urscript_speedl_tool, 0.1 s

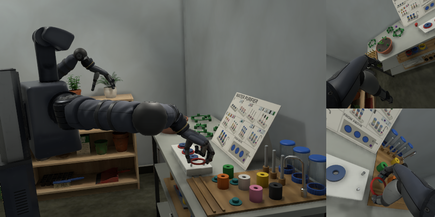R 118 423 1046, 0 100 0, 100 0 -9, 53, tips 16 11 124, 24 79 126, 6 79 125, -10 41 58, -21 40 53. L -354 189 1619, 0 100 0, -93 0 -38, 96, tips 15 12 123, 21 -106 124, 4 -106 125, -13 -107 122, -28 -104 102. Base. Camera 502, -1 20 98, 100 5 0

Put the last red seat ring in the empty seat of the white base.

speedl(in_tool([0.211, -0.033, 0.010, 0.00, 0.00, 0.00]), a=5) # right
rq_move(153) # right
set_thumb([0.000, 0.000, 0.000]) # right
set_index([0.000, 0.000, 0.000]) # right
set_middle([0.000, 0.000, 0.000]) # right
set_ring([0.000, 0.000, 0.000]) # right
set_little([-0.003, 0.008, -0.017]) # right
speedl(in_tool([0.000, 0.000, 0.000, 0.00, 0.00, 0.00]), a=5) # left
rq_move(0) # left
set_thumb([0.000, 0.000, 0.000]) # left
set_index([0.000, 0.000, 0.000]) # left
set_middle([0.000, 0.000, 0.000]) # left
set_ring([0.000, 0.000, 0.000]) # left
set_little([0.000, 0.000, 0.000]) # left
set_base([0.000, 0.000, 0.00])
